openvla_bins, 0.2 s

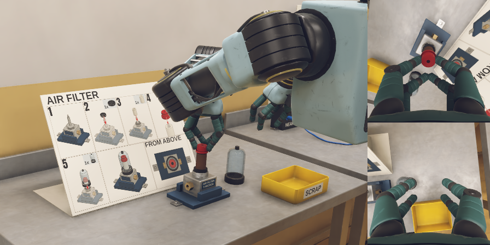R 233 -6 1597, -31 76 57, 80 -11 59, 50, tips 18 -33 131, 19 33 131, -19 33 131, -19 -33 131. L 52 54 1458, -6 96 27, -95 -13 27, 20, tips 19 17 131, 19 -19 131, -19 -6 127, -19 5 127. Base. Camera 585, 6 -96 -27

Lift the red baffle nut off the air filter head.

128 128 128 128 128 128 115 128 128 128 128 128 128 128 128 128 128 128 128 123 128 127 132 51 107 13 128 128 128 128 128 128 128 128 128 128 128 128 128 128 128
